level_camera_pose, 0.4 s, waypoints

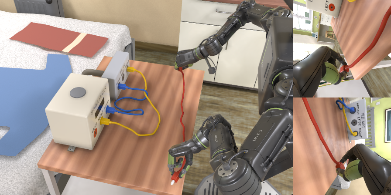R 170 918 1254, -12 83 54, -98 -1 -21, 4, tips 16 33 124, 15 62 125, 7 43 67, -10 40 59, -21 40 54. L 107 918 640, -16 83 -53, 96 1 -27, 4, tips 13 -33 123, 23 -59 126, 7 -43 67, -10 -40 60, -21 -40 54. Base. Camera 1809, 0 66 75, 100 0 0
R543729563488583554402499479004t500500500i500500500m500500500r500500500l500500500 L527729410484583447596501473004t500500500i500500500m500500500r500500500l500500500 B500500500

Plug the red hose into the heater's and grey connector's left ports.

R542727563488583554402499479000t503523492i504479492m500501496r500501498l500501498 L527727410485583447597501474000t508478492i497524490m500499496r500499497l500499498
